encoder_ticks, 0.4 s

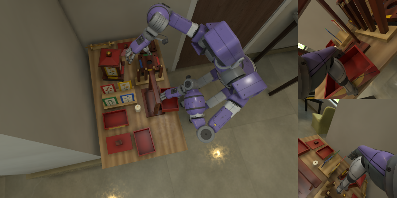R joints 145 47 -66 98 -100 103 -132, 537 -195 1145, 0 0 -100, 100 0 0, 96, tips 15 -12 123, 21 106 124, 4 106 125, -13 107 122. L joints 104 26 -83 135 38 -102 70, 409 -2 830, 7 16 -98, -90 43 1, 96, tips 15 14 121, 21 -112 119, 4 -108 125, -12 -109 120. Torso joints 306. Base. Camera 742 313 1997, -17 -30 -94, -91 42 3
3698,2577,1293,3163,914,3220,546,96,15,-12,123,21,106,124,4,106,125,-13,107,122,3233,2343,1109,3589,2475,885,2845,96,15,14,121,21,-112,119,4,-108,125,-12,-109,120,306,0,0,2048

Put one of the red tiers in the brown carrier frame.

3697,2578,1292,3164,914,3219,548,96,15,-12,123,21,106,124,4,106,125,-13,107,122,3216,2240,1049,3525,2360,805,2957,94,13,4,123,21,-99,124,5,-93,127,-12,-99,124,307,0,0,2048
